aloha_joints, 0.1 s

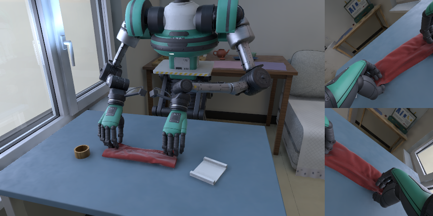R joints 20 29 -33 108 12 -72 40, 497 -135 21, -2 5 -100, 100 0 -2, 22, tips 15 28 124, 21 65 125, 4 65 125, -13 65 122, -28 66 110. L joints 33 27 -52 104 9 -76 55, 493 64 20, -1 -3 -100, -100 -1 1, 21, tips 15 -29 124, 21 -64 125, 4 -65 125, -13 -65 122, -28 -66 109. Torso joints 263. Base. Camera 1180 264 478, -88 -29 -39, -30 95 -3
[0.570, 0.475, -0.902, 1.813, 0.165, -1.322, 0.962, 0.22, 0.015, -0.029, 0.124, 0.021, -0.064, 0.125, 0.004, -0.065, 0.125, -0.013, -0.065, 0.122, -0.028, -0.066, 0.109, 0.348, 0.500, -0.574, 1.876, 0.208, -1.254, 0.694, 0.22, 0.015, 0.028, 0.124, 0.021, 0.065, 0.125, 0.004, 0.065, 0.125, -0.013, 0.065, 0.122, -0.028, 0.066, 0.110, 0.263, 0.000, 0.000, 0.000]

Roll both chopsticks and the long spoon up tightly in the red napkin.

[0.572, 0.476, -0.900, 1.821, 0.167, -1.329, 0.961, 0.21, 0.015, -0.029, 0.125, 0.021, -0.065, 0.125, 0.004, -0.064, 0.125, -0.013, -0.065, 0.122, -0.028, -0.067, 0.109, 0.349, 0.502, -0.572, 1.884, 0.211, -1.262, 0.694, 0.22, 0.015, 0.028, 0.124, 0.021, 0.065, 0.125, 0.004, 0.065, 0.125, -0.013, 0.065, 0.122, -0.028, 0.067, 0.110, 0.263, 0.000, 0.000, 0.000]
